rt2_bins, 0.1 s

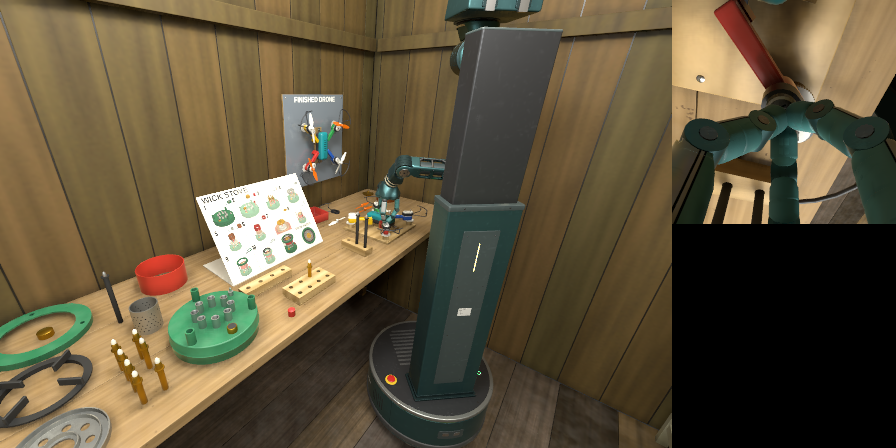R 172 202 875, 0 0 -100, -87 -49 0, 2, tips 0 -6 153, 9 5 154, -10 6 152. Base. Camera -951 520 1352, 91 -9 -40, -9 -100 1

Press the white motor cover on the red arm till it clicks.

0 128 128 126 128 128 128 255 128 128 128 127 127 128 129 127 128 128 128 128
